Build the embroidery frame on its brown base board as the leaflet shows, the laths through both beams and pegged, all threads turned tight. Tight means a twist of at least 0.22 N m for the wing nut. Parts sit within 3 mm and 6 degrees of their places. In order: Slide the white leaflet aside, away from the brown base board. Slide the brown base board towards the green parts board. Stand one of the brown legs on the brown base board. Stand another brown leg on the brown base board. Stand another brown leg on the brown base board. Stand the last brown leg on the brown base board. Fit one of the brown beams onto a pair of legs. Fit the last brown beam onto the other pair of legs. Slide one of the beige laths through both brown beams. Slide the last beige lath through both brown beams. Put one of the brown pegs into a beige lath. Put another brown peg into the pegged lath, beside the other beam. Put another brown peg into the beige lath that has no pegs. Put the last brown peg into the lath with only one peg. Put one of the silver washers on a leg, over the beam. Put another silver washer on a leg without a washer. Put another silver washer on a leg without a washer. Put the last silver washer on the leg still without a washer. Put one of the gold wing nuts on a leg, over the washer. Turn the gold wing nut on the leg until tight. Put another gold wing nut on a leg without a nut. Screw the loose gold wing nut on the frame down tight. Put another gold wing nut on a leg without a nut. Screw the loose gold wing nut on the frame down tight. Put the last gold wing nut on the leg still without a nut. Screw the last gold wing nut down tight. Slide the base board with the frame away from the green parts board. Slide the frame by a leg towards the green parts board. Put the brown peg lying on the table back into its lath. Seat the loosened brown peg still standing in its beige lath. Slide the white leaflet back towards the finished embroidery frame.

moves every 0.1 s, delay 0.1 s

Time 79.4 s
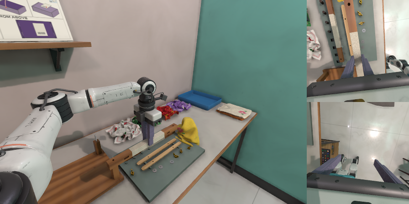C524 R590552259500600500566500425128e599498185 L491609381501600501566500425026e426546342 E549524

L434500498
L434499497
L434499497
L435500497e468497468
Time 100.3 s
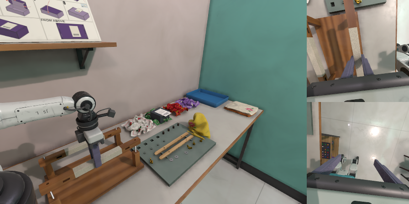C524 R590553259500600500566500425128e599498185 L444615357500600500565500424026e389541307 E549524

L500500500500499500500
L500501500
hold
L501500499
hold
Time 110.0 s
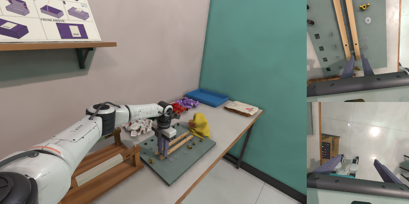C524 R590553259500600500566500425128e599498185 L513643398500600500565500424027e461559347 E549524

L501511500
L500506500
hold
hold
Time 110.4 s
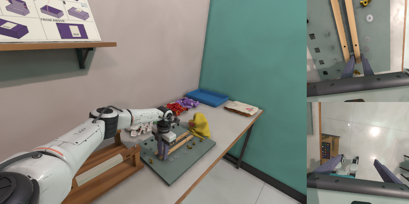C524 R590553259500600500566500425128e599498185 L513648398500600500565500424027e462561346 E549524

L500500500
hold
L500500500500500500474
hold
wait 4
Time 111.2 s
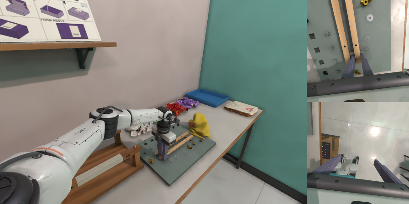C524 R590553259500600500566500425128e599498185 L513648398500600500565500424019e462561346 E549524

hold
hold
L500492500
L501482499500499500500
L506470491500494500500
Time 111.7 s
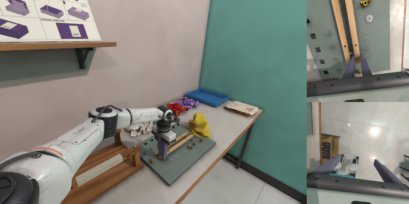C524 R590553259500600500566500425128e599498185 L513644397500600500566500425019e461559347 E549524

L512464481500489500500
L518469471500484500500
L523479463499479500500
L525488460499477500500
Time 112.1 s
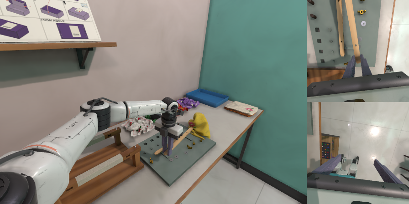C524 R590553259500600500566500425128e599498185 L521631386500600500582500443019e457554348 E549524

L525494460499477500500
L521497460499477500500
L517497459499477500500
L511498459500477500500
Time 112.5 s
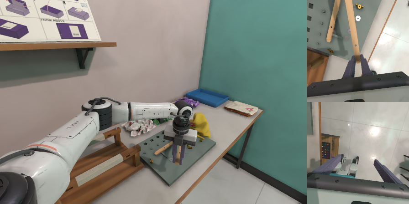C524 R590553259500600500566500425128e599498185 L530629368500600500597500475019e458554348 E549524

L507498458500477500500
L503497458499477500500e496498500
L500497458499477500500e496498500
L496497457499477500500e495500500
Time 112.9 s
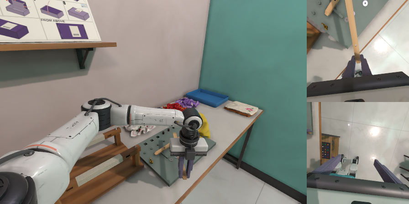C524 R590553259500600500566500425128e599498185 L532628349500600501600500510019e457554348 E549524

L492498456499477500500e495501500
L489497457499477500500
L487497457499477500500
L486497458499477500500
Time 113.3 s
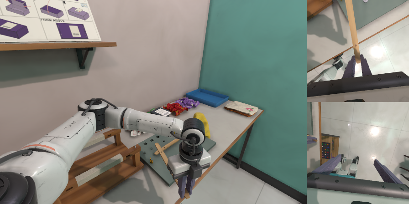C524 R590553259500600500566500425128e599498185 L528626329501600500590499544019e454554348 E549524

L486497462499479501500
L485498477499485501500
L484499493500491501500
L486500504500495500500
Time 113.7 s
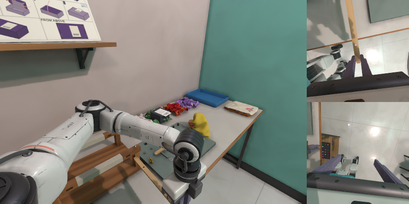C524 R590553259500600500566500425128e599498185 L522625319500600500578500563019e453555348 E549524

L490500509
L494500507
L498500503500500501500
hold
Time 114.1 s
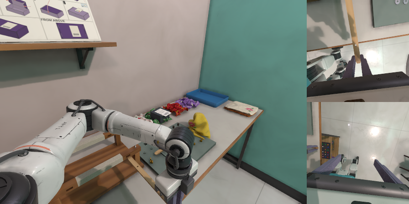C524 R590553259500600500566500425128e599498185 L518625321500600500576500565019e447554347 E549524

hold
hold
L500500502
L499500504
L498500504
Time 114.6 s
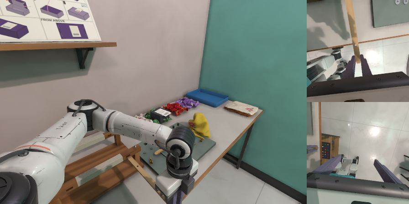C524 R590553259500600500566500425128e599498185 L518626322500600500576500565019e447554347 E549524

L497500504
L497500504
L497500504
L496500504
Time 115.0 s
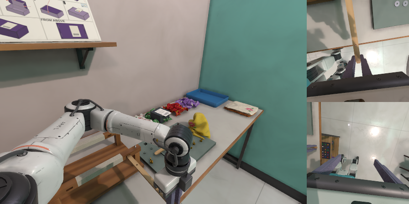C524 R590553259500600500566500425128e599498185 L517626323500600500576500565019e446554347 E549524

L496500504
L497500503
L497500503
L497499504
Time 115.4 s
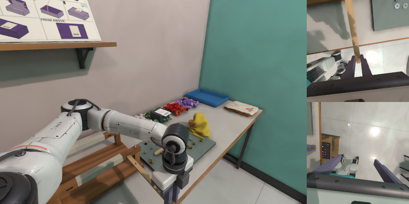C524 R590553259500600500566500425128e599498185 L515626325500600500576500565019e444554346 E549524

L497499504
hold
hold
hold
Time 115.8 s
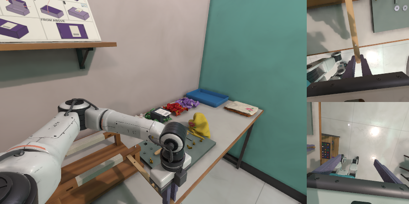C524 R590553259500600500566500425128e599498185 L514625326500600500576500565019e442553346 E549524

L494500507
L488500514
L483500519
L480501523
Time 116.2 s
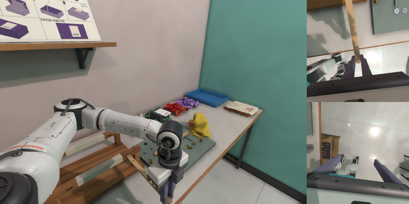C524 R590553259500600500566500425128e599498185 L512625330500600500576500565019e438553345 E549524

L479500524
L479500524
L479500525
L480500525
